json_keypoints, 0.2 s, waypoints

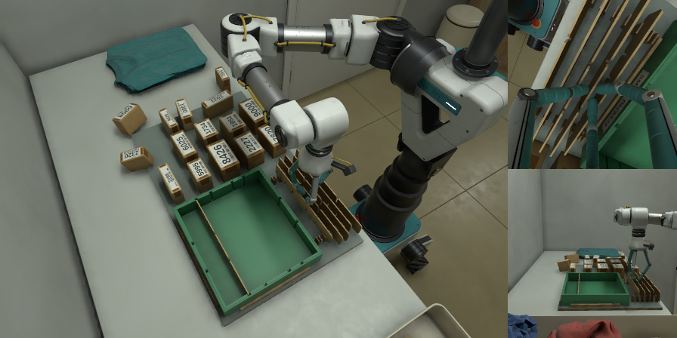R 394 -47 73, 0 0 -100, 100 1 0, 13, tips 0 -12 199, 11 7 199, -11 7 199. Base. Camera 751 301 875, -28 -50 -82, -87 50 -1
{"arm": {"points": [394.2, -46.5, 193.1, 377.7, -47.0, 73.1, 410.3, -46.8, 73.0], "thumb": [0.0, -12.5, 199.0], "index": [10.9, 6.6, 199.5], "middle": [-11.0, 6.6, 199.3]}, "base": [0.0, 0.0, 0.000]}

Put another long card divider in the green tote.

{"arm": {"points": [394.1, -46.6, 189.7, 377.7, -46.9, 69.7, 410.3, -46.7, 69.7], "thumb": [0.0, -11.8, 199.0], "index": [11.0, 6.5, 199.4], "middle": [-10.6, 6.5, 199.3]}, "base": [0.0, -0.2, 0.000]}
